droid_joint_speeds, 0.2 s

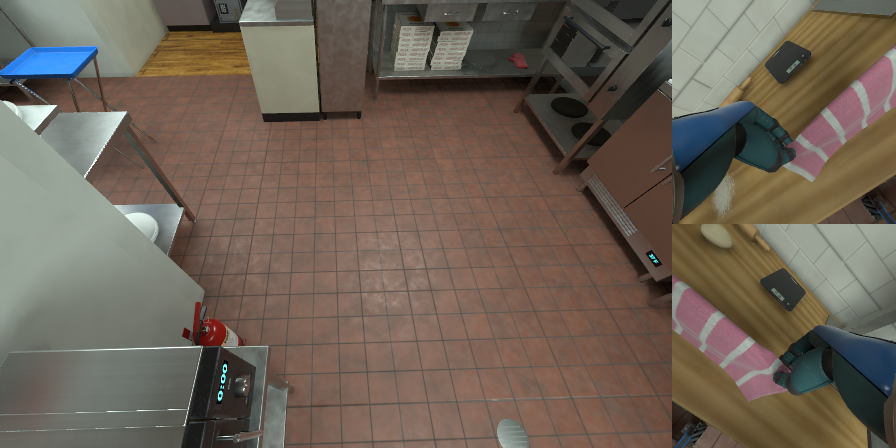R joints 56 51 -41 126 58 -104 70, 489 -115 151, -17 0 -99, 99 0 -17, 0, tips 15 43 122, 21 55 125, 4 54 124. L joints 58 56 -43 127 61 -100 71, 488 128 152, -18 0 -98, -98 0 18, 0, tips 16 -42 122, 21 -56 124, 4 -56 124. Torso joints 640. Base. Camera -1513 673 838, 1 56 -83, 100 -3 -1

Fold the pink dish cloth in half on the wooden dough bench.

[0.00, 0.00, 0.00, 0.00, 0.00, 0.00, 0.00, 1.00, 0.000, 0.000, 0.000, 0.000, 0.000, 0.000, 0.000, 0.000, 0.000, 0.00, 0.00, 0.00, 0.00, 0.00, 0.00, 0.00, 1.00, 0.000, 0.000, 0.000, 0.000, 0.000, 0.000, 0.000, 0.000, 0.000, 0.000, 0.000, 0.000, 0.00]
